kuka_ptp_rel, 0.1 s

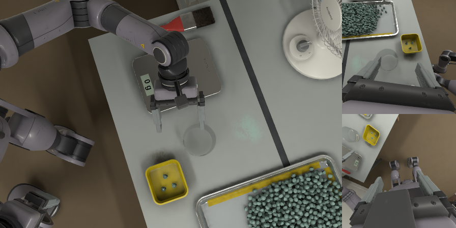R joints 134 0 -93 76 -46 97 -102, 339 42 1127, 0 0 -100, 0 -100 0, 94. L joints 20 55 -1 102 -94 83 -46, 471 346 880, 39 -54 -74, -86 -49 -9, 94. Torso joints 297. Camera 513 221 1790, -8 15 -99, 90 44 -1

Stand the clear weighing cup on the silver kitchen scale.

R: PTP_REL {A1 0.05, A2 -0.03, A3 0.03, A4 -0.15, A5 0.04, A6 0.12, A7 -0.06}
L: PTP_REL {A1 0.41, A2 -0.49, A3 -0.41, A4 -0.27, A5 -0.14, A6 0.04, A7 0.31}
